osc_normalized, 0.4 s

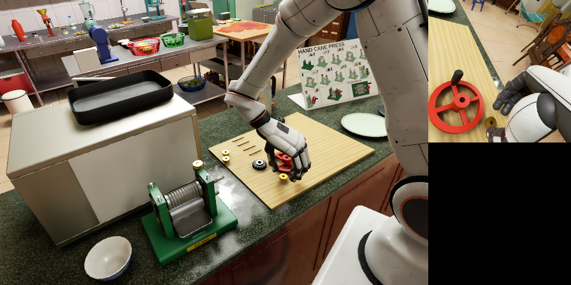R 420 -199 60, 0 1 -100, -93 -37 0, 35, tips 21 38 177, 30 94 178, 5 95 178, -18 96 173, -39 99 156. Base. Camera 124 412 626, 58 -59 -56, -75 -66 -9

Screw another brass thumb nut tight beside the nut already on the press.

[0.001, 0.000, -0.020, 0.000, 0.000, 0.000, 0.49, 0.000, 0.000, 0.000, 0.000, 0.000, 0.000, 0.000, 0.000, 0.000, 0.000, 0.000, 0.000, 0.000, 0.000, 0.000, 0.000, 0.000, 0.000]
